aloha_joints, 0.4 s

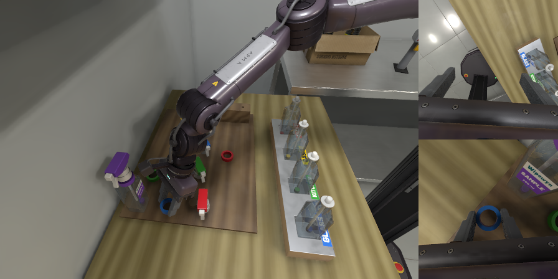R joints 65 58 -90 49 -40 2 -86, 603 -559 46, 41 -7 -91, -17 -98 0, 40. L joints 146 -8 -135 99 -28 48 -159, 441 -51 326, 0 0 -100, 0 -100 0, 110. Torso joints 862. Base. Camera 723 -285 562, -52 -49 -70, -67 74 -2
[2.555, -0.139, -2.353, 1.724, -0.484, 0.836, -2.769, 1.00, 1.129, 1.012, -1.575, 0.862, -0.693, 0.040, -1.508, 0.37, 0.862, 0.000, 0.000, 0.000]

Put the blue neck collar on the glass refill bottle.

[2.555, -0.139, -2.354, 1.724, -0.484, 0.836, -2.770, 1.00, 1.212, 1.257, -1.521, 1.335, -0.828, -0.121, -1.416, 0.30, 0.862, 0.000, 0.000, 0.000]
